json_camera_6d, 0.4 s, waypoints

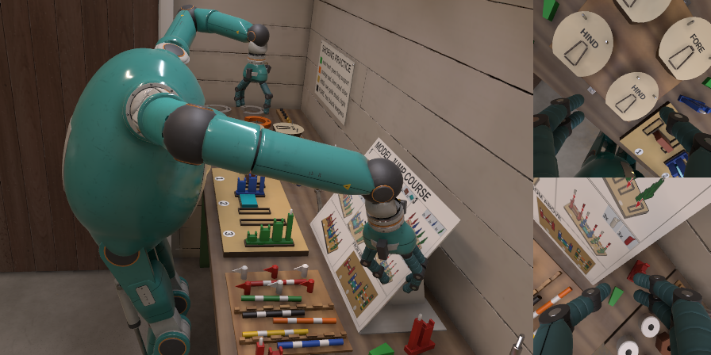R 239 187 909, 26 78 57, 87 7 -49, 27, tips 0 -23 146, 12 22 147, -12 22 147. L -45 -244 1679, -8 90 43, 80 31 -51, 94, tips 0 56 146, 12 -55 147, -12 -55 147. Base. Camera 685, 9 -90 -42
{"right": {"position": [0.239, 0.187, 0.909], "rotation": [0.422, -0.627, 0.655, 0.867, 0.070, -0.493], "gripper": 0.027, "thumb": [0.000, -0.023, 0.146], "index": [0.012, 0.022, 0.147], "middle": [-0.012, 0.022, 0.147]}, "left": {"position": [-0.045, -0.244, 1.679], "rotation": [0.588, -0.302, 0.750, 0.805, 0.310, -0.507], "gripper": 0.094, "thumb": [0.000, 0.056, 0.146], "index": [0.012, -0.055, 0.147], "middle": [-0.012, -0.055, 0.147]}, "base": [0.000, 0.000, 0.000]}

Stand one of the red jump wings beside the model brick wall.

{"right": {"position": [0.299, 0.218, 0.895], "rotation": [0.759, -0.615, 0.212, 0.508, 0.356, -0.785], "gripper": 0.028, "thumb": [0.000, -0.023, 0.145], "index": [0.012, 0.022, 0.147], "middle": [-0.012, 0.022, 0.147]}, "left": {"position": [-0.045, -0.244, 1.679], "rotation": [0.589, -0.302, 0.750, 0.805, 0.310, -0.507], "gripper": 0.094, "thumb": [0.000, 0.056, 0.146], "index": [0.012, -0.054, 0.146], "middle": [-0.012, -0.055, 0.147]}, "base": [0.000, 0.000, 0.000]}
